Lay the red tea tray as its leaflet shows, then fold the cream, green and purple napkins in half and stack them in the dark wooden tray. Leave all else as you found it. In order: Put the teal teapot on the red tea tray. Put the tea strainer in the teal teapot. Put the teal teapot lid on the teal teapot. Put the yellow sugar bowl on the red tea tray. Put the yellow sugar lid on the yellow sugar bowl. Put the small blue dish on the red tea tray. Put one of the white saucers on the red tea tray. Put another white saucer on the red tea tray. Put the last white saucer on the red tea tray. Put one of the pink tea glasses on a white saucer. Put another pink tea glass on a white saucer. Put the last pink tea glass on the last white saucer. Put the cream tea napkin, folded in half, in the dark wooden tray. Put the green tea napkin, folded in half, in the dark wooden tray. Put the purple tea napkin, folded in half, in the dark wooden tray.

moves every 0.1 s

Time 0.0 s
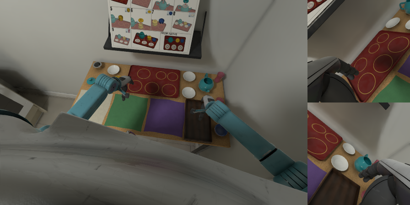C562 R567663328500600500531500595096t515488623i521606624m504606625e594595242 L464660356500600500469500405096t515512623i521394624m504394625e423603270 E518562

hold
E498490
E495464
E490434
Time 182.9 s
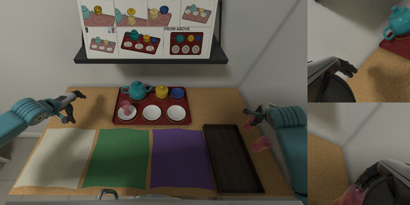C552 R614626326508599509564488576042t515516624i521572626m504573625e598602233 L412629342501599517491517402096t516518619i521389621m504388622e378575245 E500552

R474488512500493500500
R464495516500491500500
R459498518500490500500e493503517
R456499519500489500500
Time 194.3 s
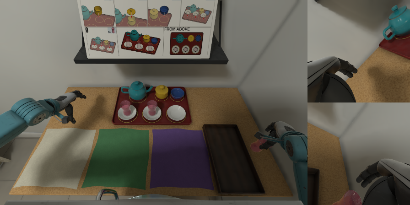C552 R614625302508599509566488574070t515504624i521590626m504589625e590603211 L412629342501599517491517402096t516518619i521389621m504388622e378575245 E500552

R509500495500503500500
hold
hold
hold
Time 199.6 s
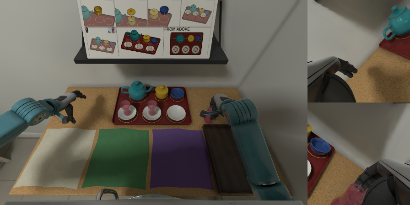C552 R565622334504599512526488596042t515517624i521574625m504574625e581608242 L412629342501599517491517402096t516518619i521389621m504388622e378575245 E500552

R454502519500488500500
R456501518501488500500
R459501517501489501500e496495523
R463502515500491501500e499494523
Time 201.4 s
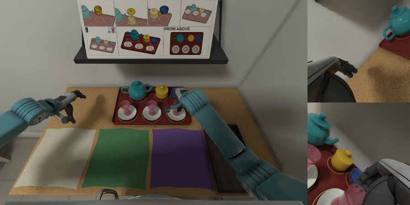C552 R531629348500599512501488599042t515517624i521574625m504574625e575603262 L412629342501599517491517402096t516518619i521389621m504388622e378575245 E500552

R500504500
R500504500
R500503500
R500503500
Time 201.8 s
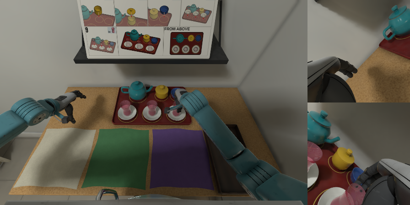C552 R531630348500599512501488599042t515517624i521574625m504574625e575603262 L412629342501599517491517402096t516518619i521389621m504388622e378575245 E500552

R500504500
R500504500
R500504500
R500500500
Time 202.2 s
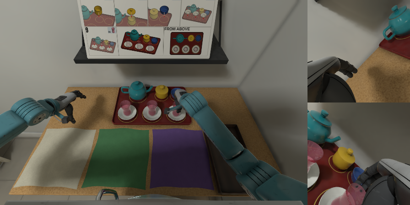C552 R531631348500599513501487599042t515517624i521574625m504574625e575604262 L413629342501598517491517402096t516518619i521389621m504388622e378575245 E500552

hold
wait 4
Rt501508499i499495499m501496499
R501500500t500503500i500498500m500499500
Rt500499500i500501500m500501500
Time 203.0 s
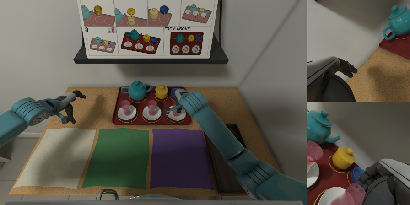C552 R531631348500599512501488599043t515516624i521574625m504574626e575604262 L413629342501599517491517402096t516518619i521389621m504388622e378575245 E500552

Rt500499500m500502500
Rt500498500i500502500m500502500
Rt500498500i500503500m500502500
Rt500495500i500507500m500506500
Rt500490500i500511500m500511500
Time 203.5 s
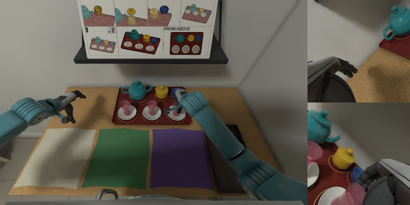C552 R531631348500599512501488599050t515513624i522578625m504578626e575604261 L412629342501599517491517402096t516518619i521389621m504388622e378575245 E500552

Ri500511500m500511500
hold
hold
hold
hold
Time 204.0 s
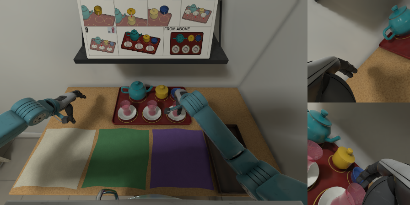C552 R531631348500599512501488599070t515504624i522589625m504589626e575604261 L412629342501599517491517402096t516518619i521389621m504388622e378575245 E500552

hold
R500495500501499500500
R500489499
R501484499502500500500
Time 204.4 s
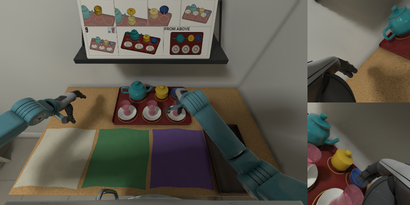C552 R531628348500599514500486599070t515504624i522589625m504589626e575603262 L412629342501599517491517402096t516518619i521389621m504388622e378575245 E500552

R501481498503500500500
R499481494503501500500
R497483489503502500500
R495487485503503500500
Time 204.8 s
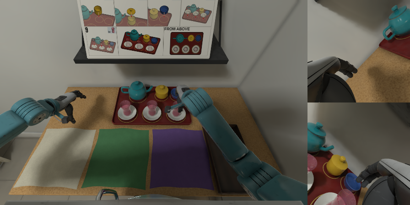C552 R531620344501598518502482598070t515504624i522589625m504589626e575604261 L412629342501599517491517402096t516518619i521389621m504388622e378575245 E500552

R493491483503503500500
R493494484502503500500
R494495486501502500500
R495496487501502500500
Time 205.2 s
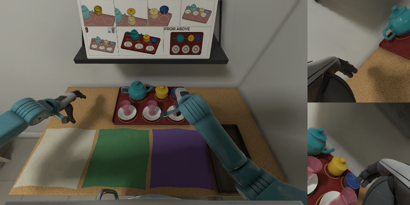C552 R528617338501598521506479598070t515504624i522589625m504589626e573606257 L413629342501599517491517402096t516518619i521389621m504388622e378575245 E500552

R496496490
R498498495501501500500
hold
R500500500
hold
E501500
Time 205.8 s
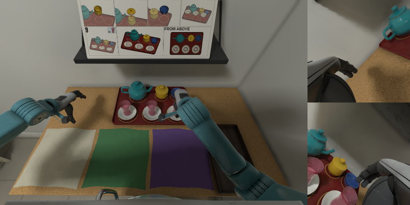C552 R527616336501597523507477597070t515504624i522589625m504589626e572606255 L412629342501599517491517402096t516518619i521389621m504388622e378575245 E500552

E516500
E543502
E577504
E607505
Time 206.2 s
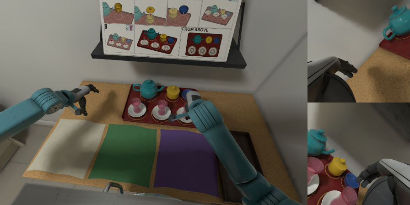C553 R544616331505597522522477595070t515504624i522589625m504589626e575606244 L431629355504599517475517405096t516518619i521389621m504388622e381574264 E509552

E629506
E639507
E636507
E620506
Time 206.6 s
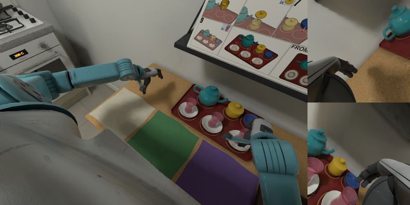C554 R592616291516597516571477567070t515504624i522589625m504589626e570606201 L511628373513599512427517434096t516518619i521389621m504388622e420574326 E543554

E593504
E558503
hold
hold
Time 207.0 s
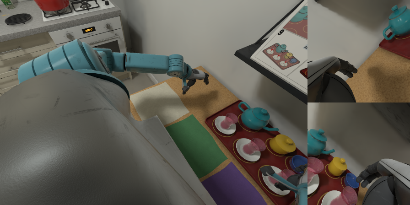C555 R606615259520597510589477540070t515504624i522589625m504589626e557605181 L556628363516599507410517461096t516518619i521389621m504388622e455574347 E561555

hold
hold
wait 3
B498503498
B494508493
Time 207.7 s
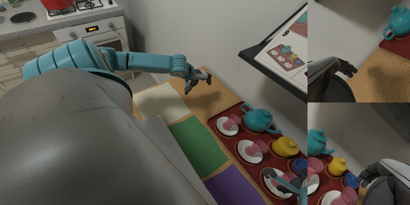C555 R607615258520597509589478539070t515504624i522589625m504589626e556605180 L558628362516599507409517462096t516518619i521389621m504388622e456574348 E562555

B490515486
B486523480
B482530475
B478535470
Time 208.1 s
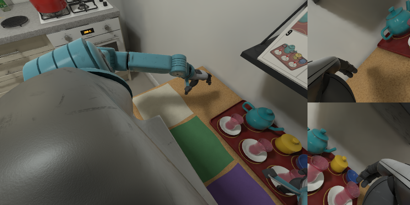C555 R607615258520597509589478539070t515504624i522589625m504589626e554605181 L558628362516599507409517462096t516518619i521389621m504388622e455574349 E562555

B474540465
B472545461
R499500500 B470550458
B468553455
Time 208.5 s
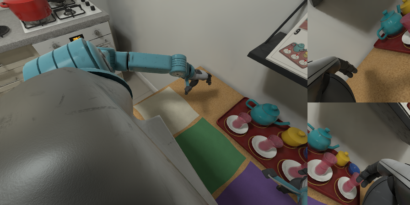C555 R607615258520597510589477539070t515504624i522589625m504589626e553605181 L558628362516599507409517462096t516518619i521389621m504388622e455574350 E562555

B466556453
B466557452
B465558451
B465558450
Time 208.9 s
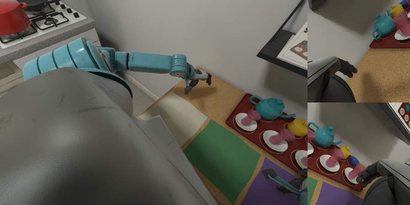C555 R607615258520597510589477539070t515504624i522589625m504589626e557605180 L558628362516599507409517462096t516518619i521389621m504388622e456574347 E562555

B466557451
B467555453
B469552456
B471549459
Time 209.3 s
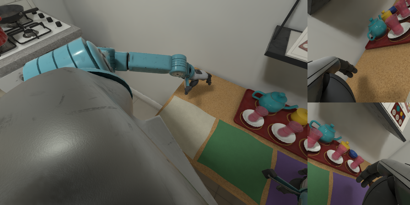C555 R607615258521597509589477539070t515504624i522589625m504589626e557605180 L558628362516599507409517462096t516518619i521389621m504388622e456574347 E562555

B473544462
B475539466
B479534471
B483528476
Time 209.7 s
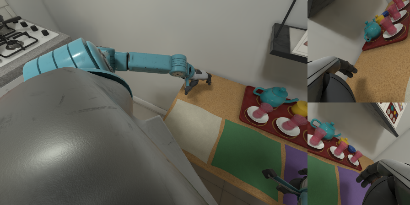C555 R607615258521597509589477539070t515504624i522589625m504589626e557605180 L558628362516598507409517462096t516518619i521389621m504388622e457574347 E562555

B486521481
B490514487
B495507494
B498504496
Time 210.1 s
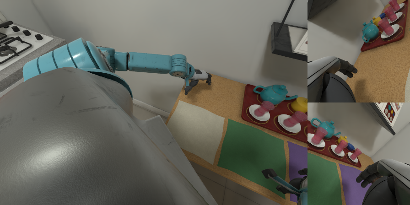C555 R607615258521597509589477539070t515504624i522589625m504589626e557605180 L558628362516598507409517462096t516518619i521389621m504388622e456574347 E562555

B494507491
B487516482
B481526473
B476534464
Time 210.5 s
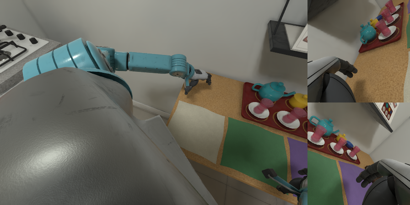C555 R607615258520597510589478539070t515504624i522589625m504589626e556605181 L558628362516599507409517462096t516518619i521389621m504388622e456574348 E562555

B471540456
B467546451
B465550447
B464552444
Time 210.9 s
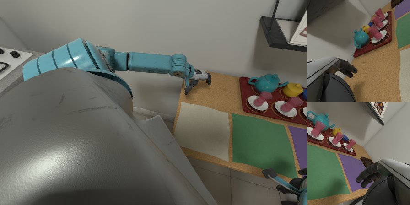C555 R607615258520597510589477539070t515504624i522589625m504589626e557605180 L558628362516599507409517462096t516518619i521389621m504388622e456574348 E562555

B463552443
B464552444
B465550446
B468546450
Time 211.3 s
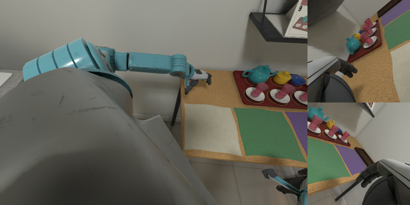C555 R607615258521597510589477539070t515504624i522589625m504589626e557606180 L558628362516599507409517462096t516518619i521389621m504388622e456574347 E562555

B471540456
B475534462
B480527470
B486519479
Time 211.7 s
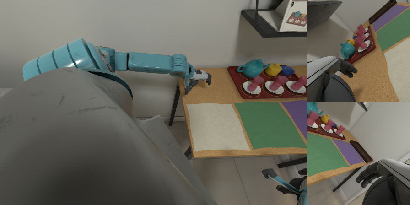C555 R607615258521597509589477539070t515504624i522589625m504589626e557605180 L558628362516598507409517462096t516518619i521389621m504388622e457574347 E562555

B493510489
hold
hold
hold
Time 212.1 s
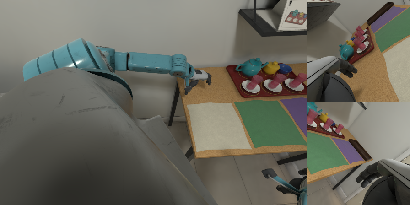C555 R607615258521597509589477539070t515504624i522589625m504589626e557605180 L558628362516599507409517462096t516518619i521389621m504388622e456574347 E562555

hold
hold
hold
E499500
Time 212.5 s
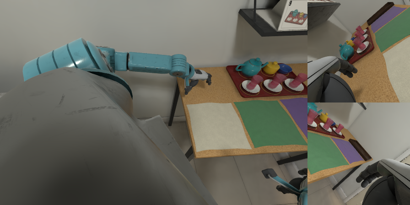C555 R607615258520597509589477539070t515504624i522589625m504589626e557605180 L558628362516599507409517462096t516518619i521389621m504388622e456574347 E562555

E485501
E457502
E423504
E395506
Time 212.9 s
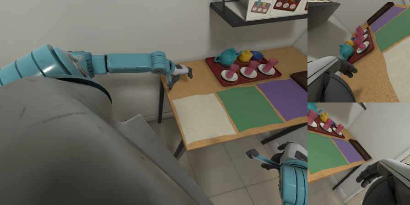C556 R601615274519597512582477553070t515504624i522589625m504589626e564605189 L537628370515599509416517448096t516518619i521389621m504388622e439573339 E553556

E379508
E379508
E394507
E425505
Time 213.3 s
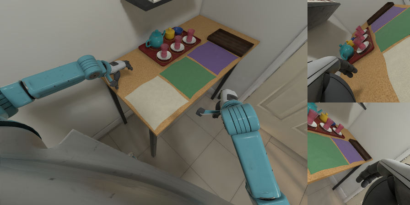C558 R563614322509597521541477588070t515504624i522589625m504589626e577605230 L457627368507599516457517411096t516518619i521389621m504388622e391573289 E521558

hold
hold
hold
hold
hold
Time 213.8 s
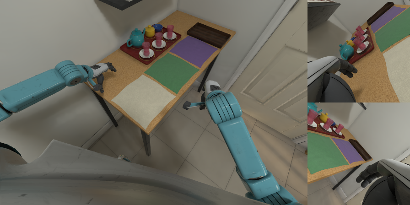C558 R554614327507597521532477592070t515504624i522589625m504589626e577605238 L444627363506599516466517408096t516518619i521389621m504388622e386573278 E515558

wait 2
Lt500500501
Lt500499501i500501501m500501500
Lt500497502i500503502m500503501
Lt500495503i500505503m500504503
Lt500494503i500505502m500505503
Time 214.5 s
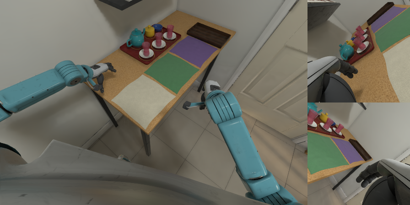C558 R554614327507597521532477592070t515504624i522589625m504589626e577605238 L444627363506599516466517408096t515517621i521390622m504390623e386573278 E515558

Lt500496502
hold
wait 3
Rt500497500i500504500m500503500
Rt500491500i500510500m500508500
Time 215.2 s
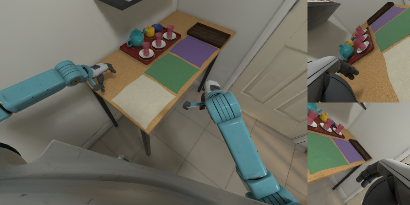C558 R554614327507597521532477592074t515503625i522592626m504591626e577605238 L444627363506599516466517408096t515512623i521394624m504394626e386573278 E515558

Rt500486499i500514499m500513500
Rt500487498i499509499m500514499
Ri500506499
hold
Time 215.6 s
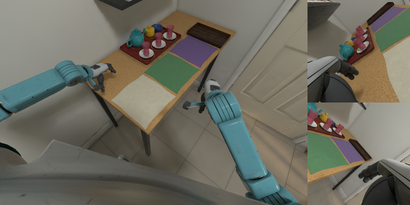C558 R554614327507597521532477592096t515489623i521605624m504605625e577605238 L444627363506599516466517408096t515512623i521394624m504394626e386573278 E515558

Rm500502500
hold
hold
Re517493507
Re534485514
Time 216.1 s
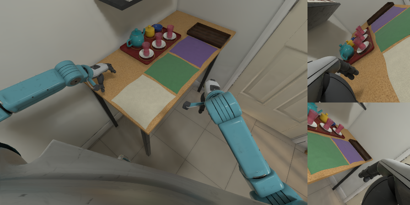C558 R554614327507597521532477592096t515488623i522606624m504607625e579603239 L444627363506598516466517408096t515512623i521394624m504394626e386573278 E515558

Re538480518
R500500500e535477519
Re532474519
Re529473519
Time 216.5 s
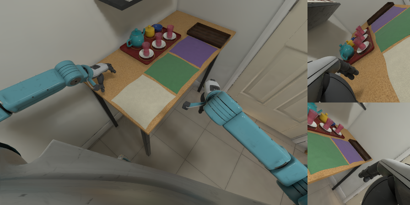C558 R554614327508597522532477592096t515488623i522606624m504607625e595594247 L444627363506598516466517408096t515512623i521394624m504394626e386573278 E515558

Re526472520
Re522471520
Re515477514
hold
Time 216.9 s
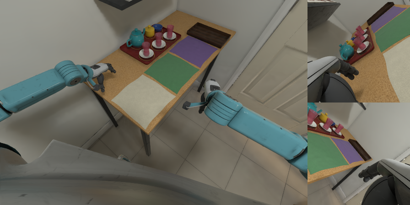C558 R554614327508597522532477592096t515488623i522606624m504607625e604582254 L444627363506599516466517408096t515512623i521394624m504394626e386573278 E515558

R500500500
hold
hold
hold
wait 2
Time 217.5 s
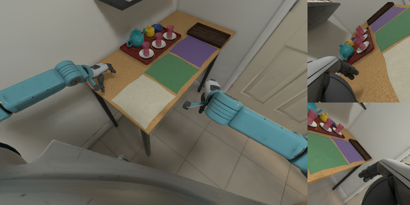C558 R554614327507597521532478592096t515488623i522606624m504607625e604582254 L444627363506599516466517408096t515512623i521394624m504394626e386573278 E515558

R493503501499501500500t500502501i500499500m500498500 L504502501499502501500t500498501i500502501m500502500
R484507503498502501500t500505502i500498501m500497500 L509504503498504501500t500495501i500505501m500503499
R478510504498503501500t500506502m500498500 L513506504498505501500t500496501m500505500
R475512504497504501500t500506501i500495501m500497500 L514507504498506501500t500494501i500506501m500505500
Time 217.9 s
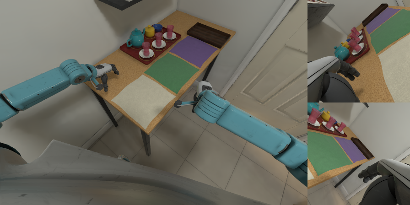C558 R548617328507598519535480592096t515492624i522604625m504604625e598585257 L448628364505599514461515409096t516509624i521399625m504397625e388574281 E515558

R472513505497505501500t500504500i500494500m500494500e471508515 L516507505497507502500t500495500i500505500m500506500
R468514506497505502500t500504500i500494500e468507515 L517508505496508502500t500493500i500505500m500505500
R466515506496505502500t500504500i500496500m500494501e465506513 L518509505496508502500t500492500i500504500m500505500
R466515506496505502500t500504500i500494500m500494500e464506512 L519509505496508502500t500493499i500505500m500505500
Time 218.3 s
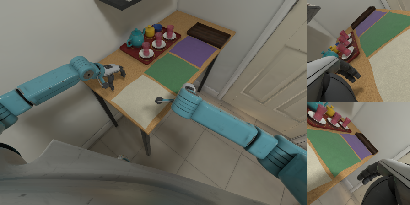C558 R533624331505599512543487589083t515498625i521596625m504597625e584588264 L456633366503600507449508414079t516499625i521405625m504404625e394576287 E515558

R466515506497505502500t500504500m500495500e463505510 L519508505497508502500t499495499i500505500m500505500
R466516506497505502500t500504500i500495500m500494500e463503509 L518508505497508502500i500505500m500507500
R467515506496504502500t500504500i500495500m500495500 L516508505497507501500t500496500i500505500
R469514505496504502500t500506500i500495500m500495500e467496509 L514509504497506501500i500505500m500505500
